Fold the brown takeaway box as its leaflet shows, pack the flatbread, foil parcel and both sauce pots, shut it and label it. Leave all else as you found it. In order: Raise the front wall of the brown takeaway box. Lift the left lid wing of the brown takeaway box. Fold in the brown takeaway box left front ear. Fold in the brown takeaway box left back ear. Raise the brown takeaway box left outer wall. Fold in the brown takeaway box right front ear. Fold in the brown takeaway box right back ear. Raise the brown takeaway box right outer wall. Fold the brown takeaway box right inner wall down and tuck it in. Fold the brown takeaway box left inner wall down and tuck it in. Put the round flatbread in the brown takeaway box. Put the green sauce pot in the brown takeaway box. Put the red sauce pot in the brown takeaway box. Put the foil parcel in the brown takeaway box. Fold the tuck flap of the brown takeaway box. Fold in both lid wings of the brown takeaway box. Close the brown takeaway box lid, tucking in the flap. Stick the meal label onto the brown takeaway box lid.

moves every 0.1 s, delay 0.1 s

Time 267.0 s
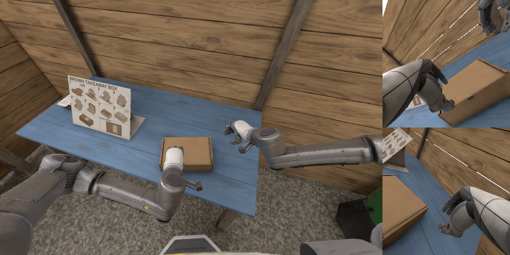C550 R545650361484596522471474592031t515527634i524574635m506574635r489575631e635572296 L486654334494592540502540408028t513481634i516421636m506453581r489457571e402613299

Lt499501500i500505499m500500499 B511524498
Lt500493499i501513498m500500497r500500498 B515532498
Lt500500501i499500500m501500500r500500501 B519539498
Lt500499500i500499500m500500501r500500501 B522545498
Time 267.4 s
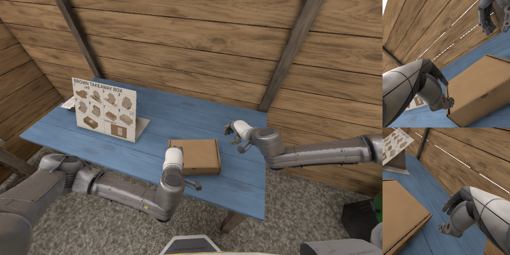C550 R545650361484596522471474592031t515527634i524574635m506574635r489575631e636572296 L485654335494592540502540408018t514476634i517430634m506453578r489457570e403613298

Lt500500501i499494501 B524550497
Lt500499500 B526554497
B528557497
B530560497
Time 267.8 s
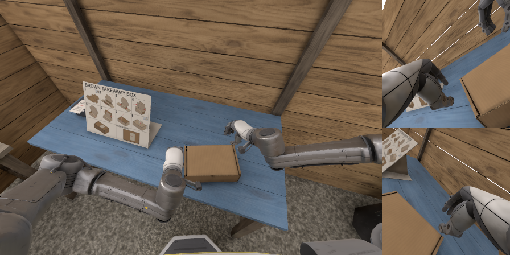C550 R545650361484596522471474592031t515527634i524574635m506574635r489575631e638572295 L486654335494592540502540408021t514475634i516424635m507453580r489457571e405613297

B531562496
B530563496
B530562497
B529560497
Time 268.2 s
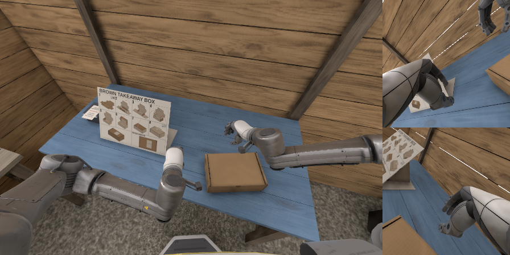C550 R545650360484596522471474592031t515527634i524574635m506574635r489575631e636572295 L486654334495592539502540408020t514475634i516424636m507453580r489457571e402613298

B528556497
B525552497
B523548497
B520542498
